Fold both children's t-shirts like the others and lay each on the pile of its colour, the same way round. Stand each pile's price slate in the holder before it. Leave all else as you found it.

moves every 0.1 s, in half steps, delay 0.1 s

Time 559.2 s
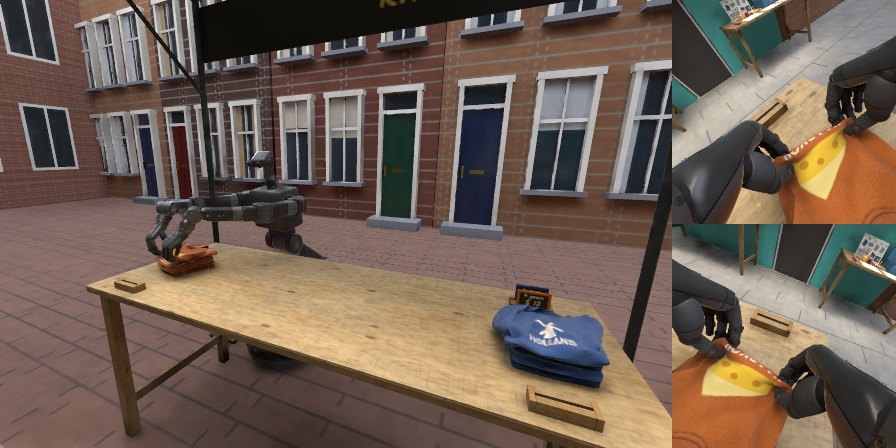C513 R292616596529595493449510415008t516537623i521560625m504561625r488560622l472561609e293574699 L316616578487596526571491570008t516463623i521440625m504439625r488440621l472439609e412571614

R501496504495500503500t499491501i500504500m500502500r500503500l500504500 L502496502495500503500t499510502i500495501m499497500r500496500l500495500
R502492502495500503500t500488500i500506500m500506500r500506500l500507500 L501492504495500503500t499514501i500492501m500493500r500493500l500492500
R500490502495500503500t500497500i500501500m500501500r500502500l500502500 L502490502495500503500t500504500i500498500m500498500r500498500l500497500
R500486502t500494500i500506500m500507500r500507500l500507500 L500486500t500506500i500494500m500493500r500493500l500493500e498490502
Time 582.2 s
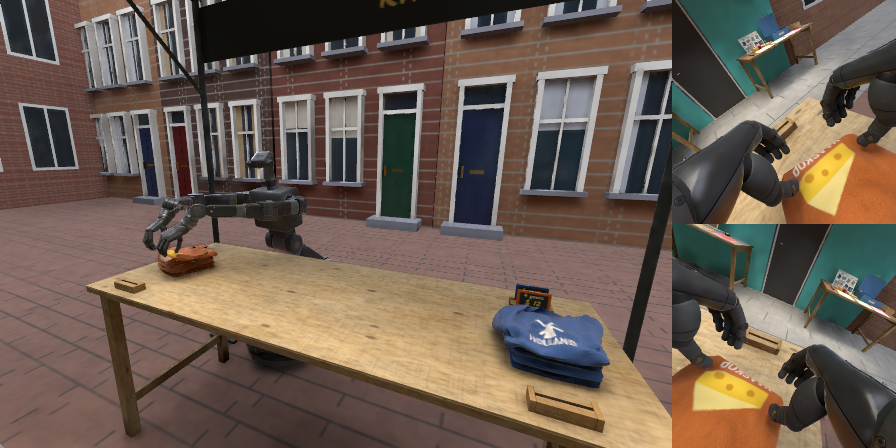C513 R292605594518596480447492415038t515519624i521572625m504572626r487573622l472575609e289568704 L314605576476596514571508570038t515480624i521427625m504427625r488427622l472425610e419565612

R529436536503498496500t500494500i500508500m500508500r500507500l500507500e492466517 L531436539505500497500t500507500i500493500m500493500r500493500l500493499
R536444545505500497500t500491500i500509500m500509500r500509500l500509500 L536444545t500509500i500491500m500491500r500491500l501494500
R537452550 L539450550502500498500m500492500
R543458552 L543458552l500496500
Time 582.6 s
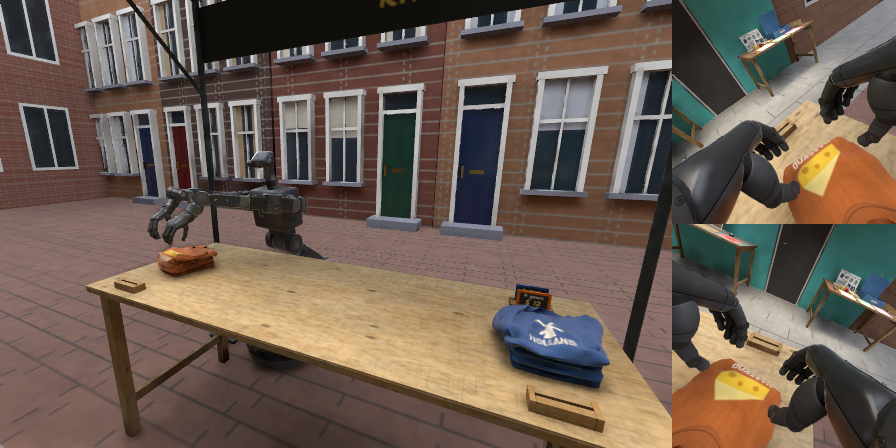C513 R298593602520596482448495415054t515513624i521582626m504582626r487582622l472584610e286561709 L321593583478596515571505570054t515487624i521418626m504418625r487418622l473416609e427557611

R541468552 L541468552l500497500
R539476550 L537476550
R533484541 L532486543
R526490532 L526490532e524490499
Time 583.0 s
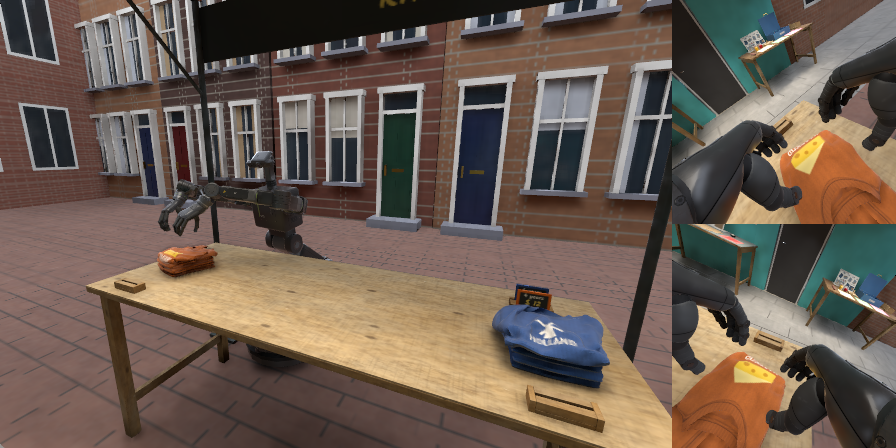C513 R306587612520596482447495415059t515510624i521584626m504584626r487584622l472587610e283558716 L329587594478596515571505570060t515490624i521416625m504416625r487415622l473413610e436554610

R513496520e497494510 L516494518e512488500
Le504498501
hold
hold
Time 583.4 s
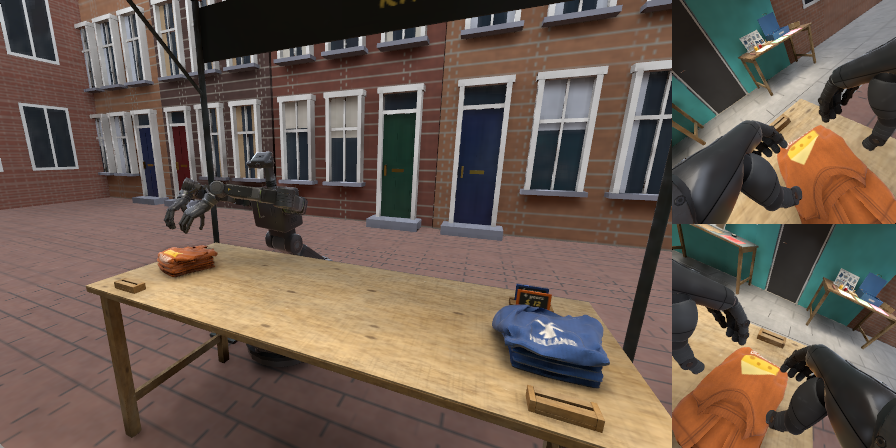C513 R308587615520596482448495415059t515510624i521584626m504584626r487584622l472587610e283557717 L331586597478596516571505570060t515490624i521416625m504416625r487415622l473413610e438553610

hold
hold
R498502498t500498500i500502500m500502500r500502500l500502500 L496504497t500503500i500498500m500498500r500498500l500498500
R495508493498498502500 L493510493498500502500
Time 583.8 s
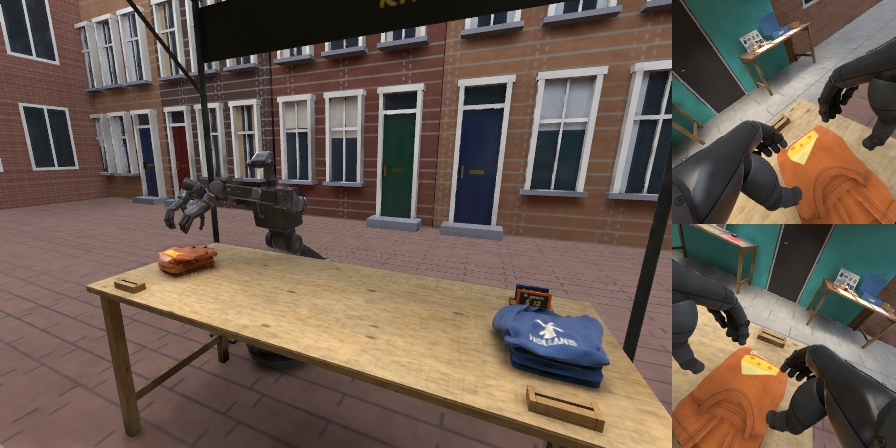C513 R308587614520596483448496415060t515509624i521584626m504584626r487585622l472587610e283557717 L331587596478596516571505570061t515491624i521415625m504415625r487415622l473412609e438554610

R490514488496498501500t500495500i500505500m500505500r500505500l500504499 L491516489t500505500i500495500m500495500r500495500l500496499
R488518486496500501500t500498500i500502500m500502500r500502500l501501500 L490518486498500502500t500502500i500498500m500498500r500498500l500498500
R488520486496500501500t500493500i500507500m500507500r500507500l500506498 L490520486495500503500t500506500i500494500m500493500r500494500l500495498
R490524486495500503500t501497500i500502500m500503500r500503500l500502499 L488524486t500502500i500498500m500497500r500498500l500498499
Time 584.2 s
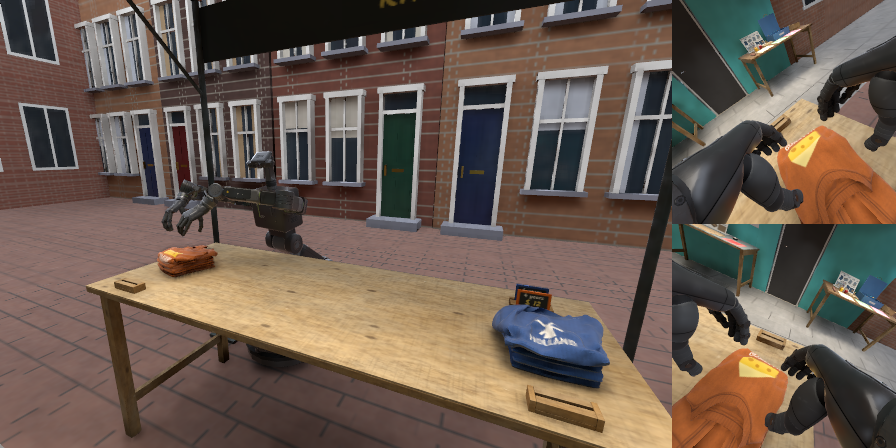C513 R305591611519596481448493415068t514505624i521589626m504589626r487589622l472591609e282560716 L329591593477596514571507570069t515495624i521411626m504411625r487410622l473409608e436556610

R490526486495500503500t501493500i500507500m500507500r500507500l500506497 L490526486495500503500t500507500i500493500m500493500r500493500l500494498
R492528487495500503500t500497500i500503500m500503500r500503499l500502499 L490528488495498503500t500503500i500498500m500498500r500498500l500498499
R490528486495498503500t500492500i500508500m500508500r500507499l500506498 L490530488495498503500t500508500i500493500m500493500r500493499l500494498
R491530489495500503500t500497500i500503500m500503500r500503500l500503499 L491530489495500503500t501503500i500497500m500497500r500497499l500498499
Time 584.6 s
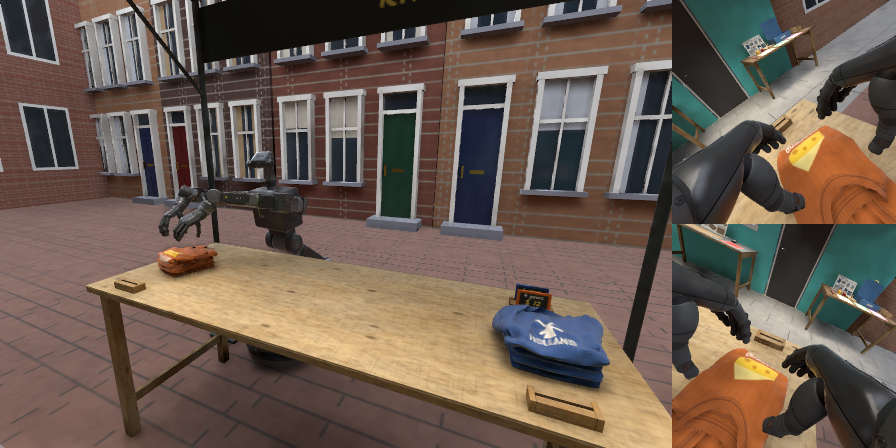C513 R303597608517596478449489415082t515498625i521596626m503595626r487596621l472596606e282564715 L326597590475596511570511570082t514502624i521405626m504405625r487405622l473404606e435560609

R491532491495500503500t500493500i500506500m501507500r500507500l500505498 L491532489495500503500t501507500i500493500m500493500r500493500l500495498e492512499
R493534491495500503500t500497500m501504500r500504500 L493534489495500503500t500503500i500497500m500497500r500497500
R493534493495500503500t500495499i500504499m500505499r500505500l500504498 L493532493495500503500t500505499i500496499m500495500r500495500l500496498
R495534493495500503500i500502499e501514496 L495534493495500503500i500498499r500497500
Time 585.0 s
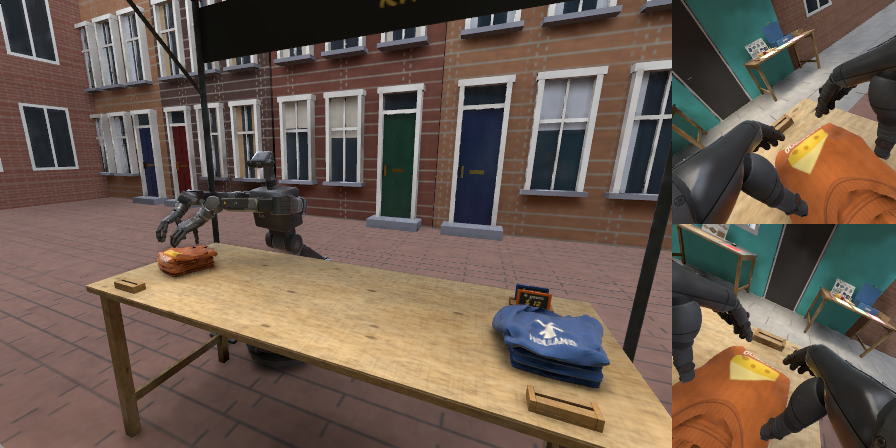C513 R301604606515596475449486415095t515492624i521602626m504602626r487602622l472601604e282568715 L324605588473596508570514570094t515508624i521399626m504399626r487399622l472399604e434563609

R496532497t500497499i500502499m500503499r500503500l500502499 L496532497t500503499i500497499m500496500r500496500l500498499
R500528500498500502500m500502500 L500530500498500502500
R502528502t500499500 L502528502
R502526502 L502524502
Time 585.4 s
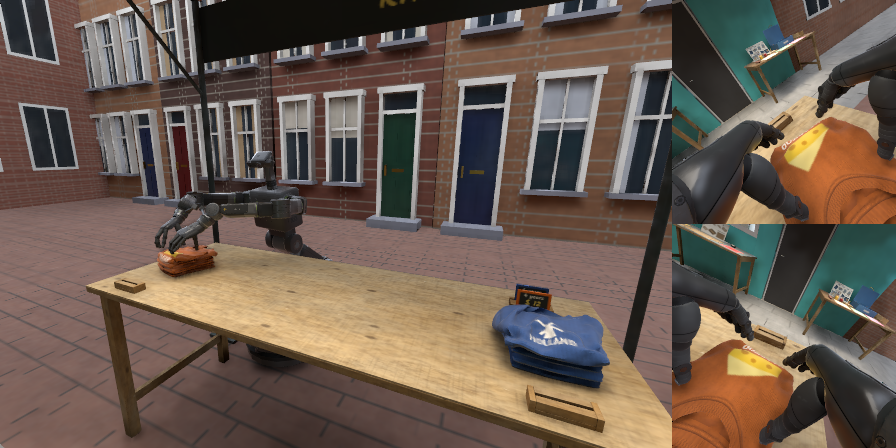C513 R301610605514595474450484415096t515489623i521599626m504605625r487605622l472603603e282571715 L323610587471596507570516569096t515511623i522396625m504395626r487395622l472397603e434566608

R500522502 L502524502
R500518502 L500518500
L500510502
R502502502 L502502502
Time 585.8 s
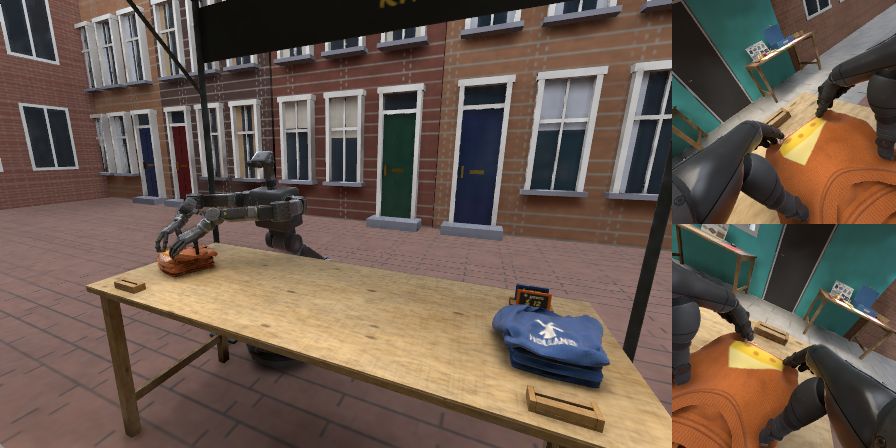C513 R301615605514595474450484415096t515489624i521599626m504605625r487605622l472603603e282573715 L323615587471596507570516570096t515511623i522396625m504395626r487395622l472397603e434568608

hold
hold
Lt500499500
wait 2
R500498500 L500500502
hold
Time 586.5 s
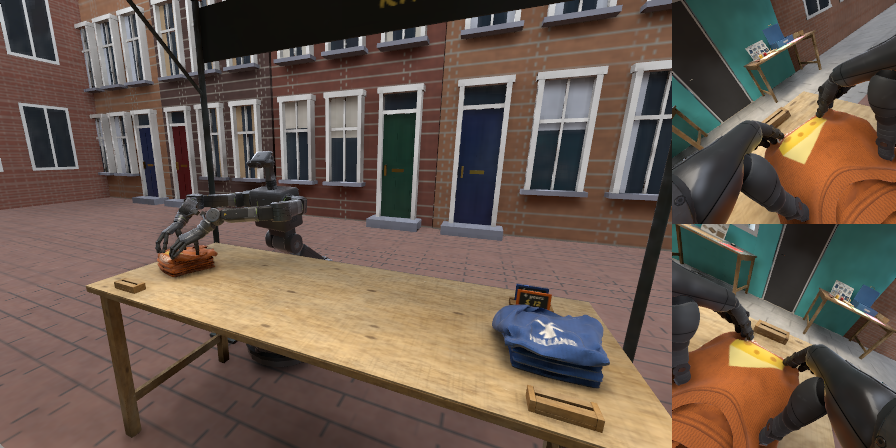C513 R301615605514595474449484415096t515489624i521599626m504605625r487605622l472603603e282573715 L324615587471596507570516570096t515511623i522396625m504395626r487395622l472397603e434568608

hold
L500498500
Lt500498500
Rt500501500 L500498502
Lt500496500
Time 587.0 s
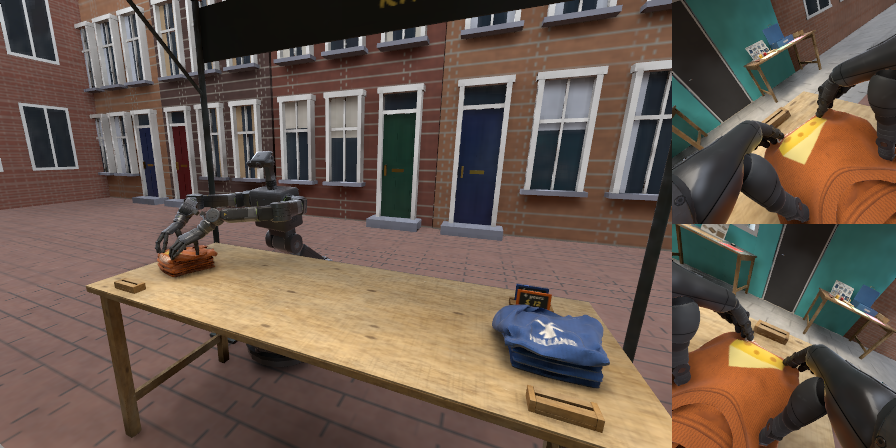C513 R300615605514595474450484415096t515489623i521599626m504605625r487605622l472603603e282573714 L323616587471596507570516570096t515510623i522396625m504395626r487395622l472397603e434569608

Lt500496501
hold
hold
hold
hold
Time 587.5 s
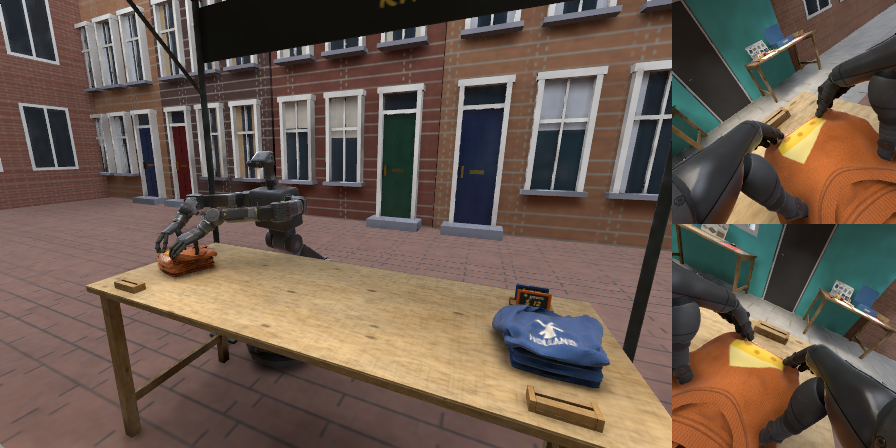C513 R300615605514595474450484415096t515490623i521599626m504605625r487605622l472603603e282573714 L323615587471596507570516570096t516508624i522396625m504395626r487395622l472397603e433569608

hold
hold
hold
hold
Rt500501500
hold
hold
Rt500502500
Rt500504500
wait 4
Rt500501501
hold
hold
Lt499499500
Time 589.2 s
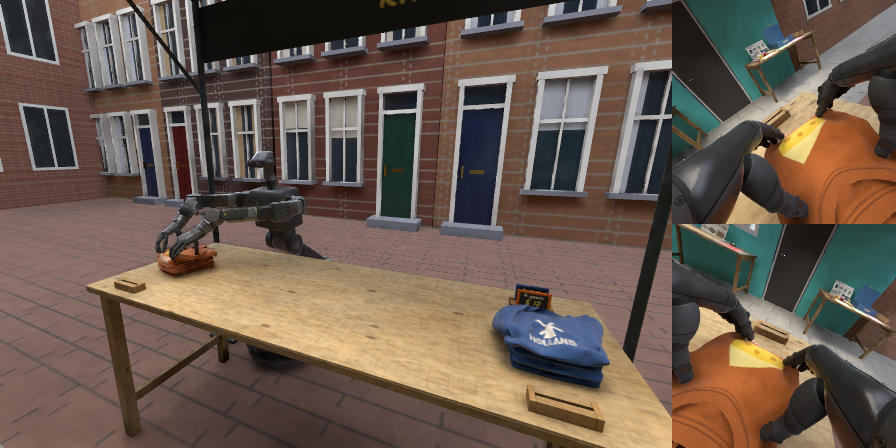C513 R300615605514595474450484415094t516493624i521600626m504605625r487605622l472603603e282573714 L323616587471596507570516570096t515507623i522396625m504395626r487395622l472397603e434569608

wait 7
Lt500499500
hold
hold
Rt501500500
hold
hold
hold
hold
Rt500501500
hold
hold
Rt499500500
hold
hold
R502500502t500503501i500503499m500497500r500497500l500498501 Lt500498501i499501501m500504500r500503500l500502501
R503502505i500502499 L501498504t500497501i499502501m500503500
R503502506m500497500 L503500505502500500500t500496502i500505501m500501500
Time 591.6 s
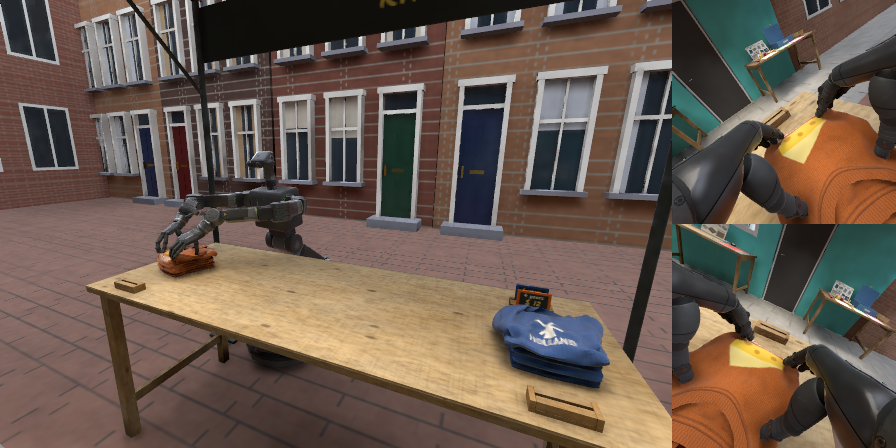C513 R301615605514595474450484415091t516495624i521599626m504603625r487603622l472601604e282573715 L323616587471596507570516570094t515507624i521397625m504398626r487397622l472399604e434569608

R503502506502502498500t500505501i500503499r500495500l500497502 L505500507t500496501i500501500r500505500l500502501
R503502506t500511502i500501500m500498501 L505500507502500498500t500491501i500501500m500501500l500503501
R505502505502500498500t500517502i500497501m500496501 L505500507502500498500t500485501i500504501m500504500
R505502507t500517501i500495501m500496501 L503500506t501482501i500507502m500505500l500501501
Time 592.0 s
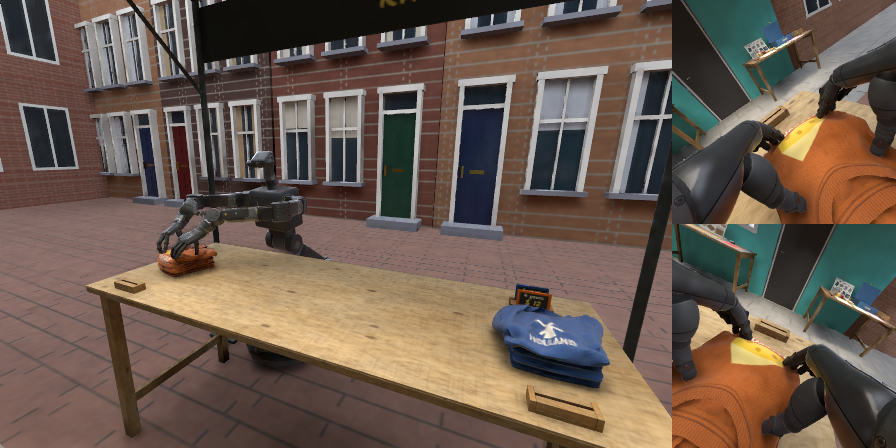C513 R302616606515596475449486415078t516505626i521597627m504599626r487598622l472598606e282573715 L324616588472596509570514570080t515496626i521401626m504400626r487402622l472402605e434568608

R503502505500500498500 L503502505t500484500i500507502m500505500r500502500l500501501
R503500505t500509500i500497501m500497500r500499500l500499500 L503500505500500500500t500489499i500506501m500505500r500503500l500502501
R503500505t500507499i500497500m500497499r500497500l500498501 L503500505t500492499i500506500m500505500r500504500l500504502
R503500506t500507499m500497499 L503498506t500491498i500508499m500507500r500507500l500505502
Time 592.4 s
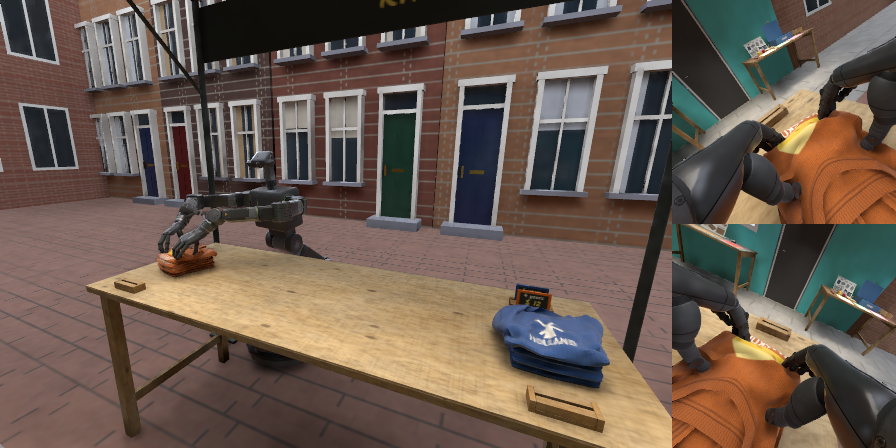C513 R302616607516596475449487415066t516513626i521593628m504596626r487597622l472597606e281573715 L325616589472596509570514570061t516483625i521409628m504405626r487404621l472404606e435569608

R503500506t500506499i500497500m500497500r500497500l500498501 L505500507t500492498i500508498m500508499r500509500l500507503
R505500507t500508498i500494499m500494500r500494500l501495502 L505498507m500508500r500509500l500508502
R505500507t500509498i500492499m500492500r500492500l501493502 L505498507t500498500i500504499m500507500r500509500l500509501
R505500507t500509497i500492498m500491499r500491500l500492502 L505498507i500503500m500506500r500508500
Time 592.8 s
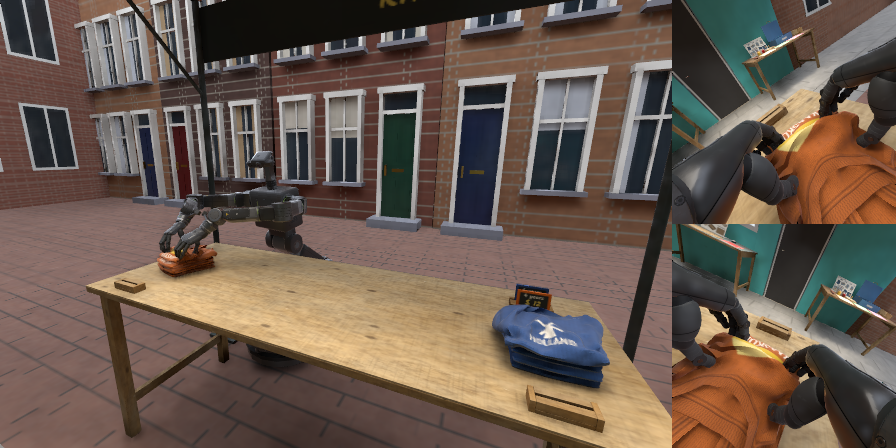C513 R303616608516596475449486415052t516521624i521586627m504590625r487591621l473592608e281574716 L326616590472596509570514570046t516476623i521416626m504414625r487415621l473414609e436569608

R503500506t500508498i500493498m500491499r500491500l500492501 L505500507t499504501i500502500m500503500r500504500e500494500
R503498506t500504499i500495499m500493500r500491500l500492500 L505500507t499510501i500499500m500501500r500499500l500499500
R503498505t499500500i500496499m500494500r500491500l500492500 Lt499513500m500498500r500497500l500497500
Rt499498501i500498500m500495500r500493500l500494500 Lt500513500i500498500r500497500
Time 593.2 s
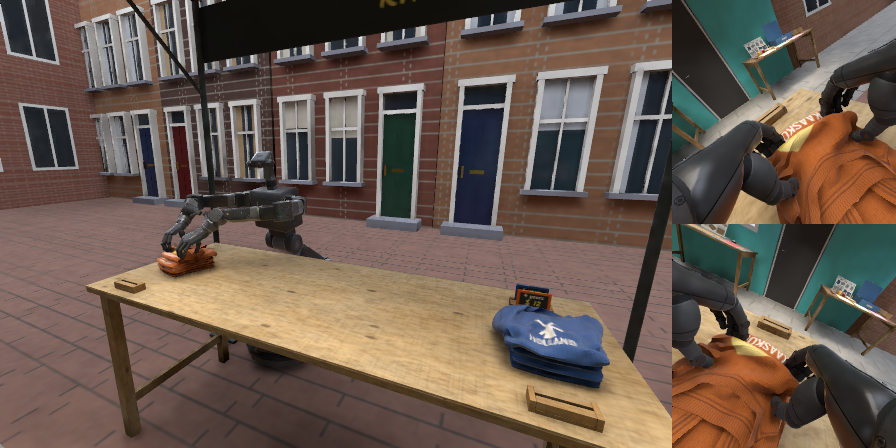C513 R303616609516596475449486415038t516527623i521579625m504581625r487580622l473581609e281574717 L326616591472596509570514570051t515483624i521417626m504417625r487416621l472415609e436568608

Rt499497501r500495500l500496500 L502498502t500511500l500498500
Rr500496500l500497500 Lt500508500r500499500
Rm500498500l500497500 Lt499507500
Rt500498500r500497500
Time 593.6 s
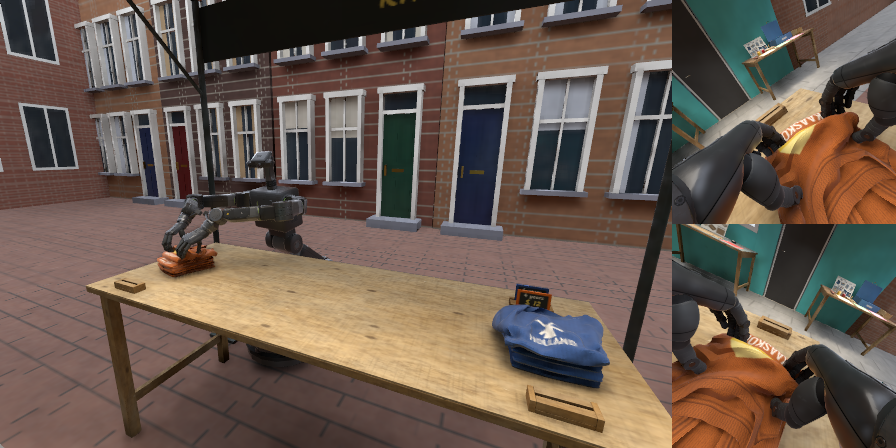C513 R304616609516596475449486415037t516525623i521578625m504578625r487574622l473575609e281574717 L326616591472596509570514570062t515492624i521416626m504415625r487415621l472413609e436568608

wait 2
Rt500498501 Lt499500500r500503500l500502500
Lt500493500i500503500m500502500r500506500l500505500
R502498502502500500500t500497501 L502500502500500498500t500494500r500505500
R503498505504500499500t499495500i500501500m500500501r500502500l500503500 L503500505502500498500t500497500i500501500m500501500r500501500l501500500
